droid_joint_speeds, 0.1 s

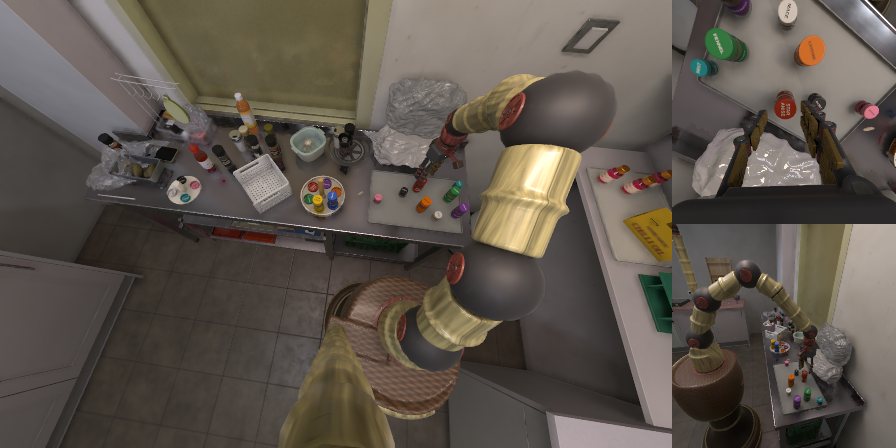R joints 1 26 25 87 0 41 -44, 639 -9 131, 0 0 -100, -69 73 0, 54. Torso joints 259. Base. Camera 33 207 924, 34 10 -93, 27 -96 0

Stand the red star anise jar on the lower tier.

[-0.02, 0.04, 0.02, -0.01, 0.00, -0.05, 0.02, 0.59, 0.000, 0.000, 0.000, 0.00]
